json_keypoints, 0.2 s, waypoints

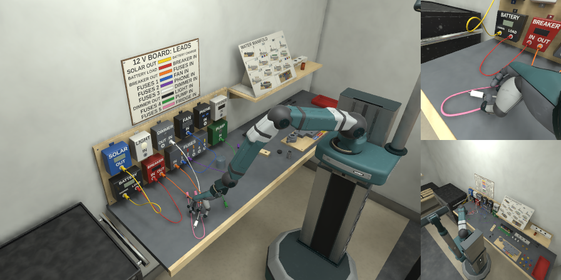R 628 -382 864, 50 19 -84, 27 -96 -6, 11, tips 17 29 106, 18 65 108, 7 44 74. Base. Camera 1275 307 1951, -60 -56 -57, -68 73 0
{"arm": {"points": [567.5, -405.2, 965.4, 623.4, -367.3, 865.1, 631.7, -396.6, 863.2], "thumb": [17.0, 28.9, 106.3], "index": [17.6, 65.2, 107.8], "middle": [6.5, 43.6, 73.7]}, "base": [0.0, 0.0, 0.000]}

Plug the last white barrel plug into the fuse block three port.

{"arm": {"points": [569.1, -404.8, 963.3, 624.9, -366.2, 863.1, 633.5, -396.0, 861.2], "thumb": [16.5, 29.3, 106.0], "index": [17.5, 65.1, 107.9], "middle": [6.5, 43.6, 73.1]}}
